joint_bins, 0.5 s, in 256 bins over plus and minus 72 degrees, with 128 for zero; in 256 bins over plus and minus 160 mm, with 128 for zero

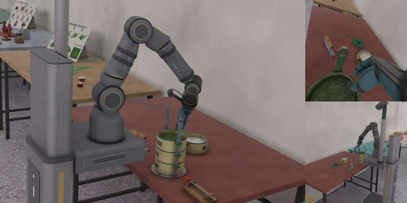R joints 10 14 -5 123 35 44 -73, 384 -10 931, -37 -1 -93, 74 60 -30, 23, tips 13 22 104, 17 57 105, 3 57 105. Torso joints 575. Base. Camera -661 -1362 1589, 53 79 -31, 84 -53 8

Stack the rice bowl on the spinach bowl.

128 128 128 127 127 129 129 72 128 128 128 128 128 128 128 128 128 128 128 128 128
